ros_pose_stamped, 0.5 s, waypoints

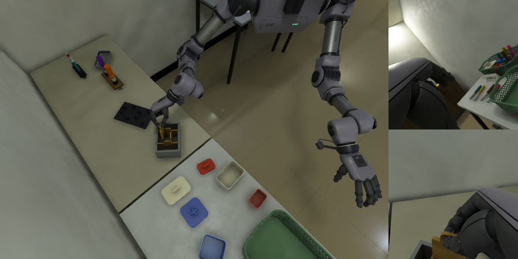R 493 -584 209, 47 -8 -88, 0 -100 9, 1, tips 15 38 125, 21 54 126, 5 54 125, -12 43 55, -28 40 51. L 816 116 268, 55 11 -83, -82 -12 -56, 96, tips 15 12 123, 26 -105 124, 5 -106 125, -16 -106 122, -40 -102 103. Base. Camera 952 -423 996, -48 0 -88, 2 100 -1
right_pose: {position: {x: 0.4926, y: -0.5839, z: 0.2089}, orientation: {x: 0.970, y: 0.008, z: 0.241, w: 0.042}}
right_gripper: {position: 0.0011}
right_thumb: {thumb_x: 0.0147, thumb_y: 0.0377, thumb_z: 0.1245}
right_index: {index_x: 0.0210, index_y: 0.0535, index_z: 0.1257}
right_middle: {middle_x: 0.0050, middle_y: 0.0542, middle_z: 0.1250}
right_ring: {ring_x: -0.0118, ring_y: 0.0430, ring_z: 0.0553}
right_little: {little_x: -0.0277, little_y: 0.0399, little_z: 0.0506}
left_pose: {position: {x: 0.8162, y: 0.1161, z: 0.2685}, orientation: {x: -0.725, y: 0.623, z: -0.179, w: 0.232}}
left_gripper: {position: 0.0960}
left_thumb: {thumb_x: 0.0150, thumb_y: 0.0120, thumb_z: 0.1231}
left_index: {index_x: 0.0259, index_y: -0.1054, index_z: 0.1244}
left_middle: {middle_x: 0.0050, middle_y: -0.1062, middle_z: 0.1253}
left_ring: {ring_x: -0.0161, ring_y: -0.1063, ring_z: 0.1217}
left_little: {little_x: -0.0397, little_y: -0.1020, little_z: 0.1032}
base: {forward: 0.0000, left: 0.0000, turn_left: 0.000}

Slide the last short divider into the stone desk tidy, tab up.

right_pose: {position: {x: 0.4917, y: -0.5841, z: 0.2047}, orientation: {x: 0.967, y: -0.001, z: 0.254, w: 0.030}}
right_gripper: {position: 0.0000}
right_thumb: {thumb_x: 0.0168, thumb_y: 0.0521, thumb_z: 0.1197}
right_index: {index_x: 0.0200, index_y: 0.0444, index_z: 0.1223}
right_middle: {middle_x: 0.0050, middle_y: 0.0483, middle_z: 0.1221}
right_ring: {ring_x: -0.0116, ring_y: 0.0426, ring_z: 0.0557}
right_little: {little_x: -0.0275, little_y: 0.0400, little_z: 0.0505}
left_pose: {position: {x: 0.8162, y: 0.1163, z: 0.2687}, orientation: {x: -0.725, y: 0.623, z: -0.179, w: 0.232}}
base: {forward: -0.0001, left: -0.0001, turn_left: 0.000}
